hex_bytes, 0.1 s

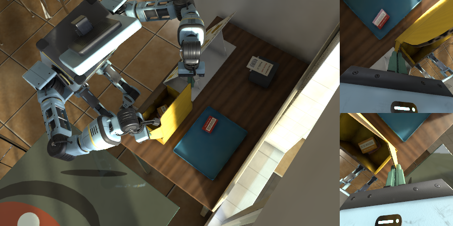R -167 1221 418, 23 97 8, 31 0 -95, 2. L 24 1207 644, -1 98 -22, -100 0 3, 2. Base. Camera 2269, -5 92 39, 100 6 0

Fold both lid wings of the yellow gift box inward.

80779D80279C80099BFFC7FF84780085E800650FFF800800800
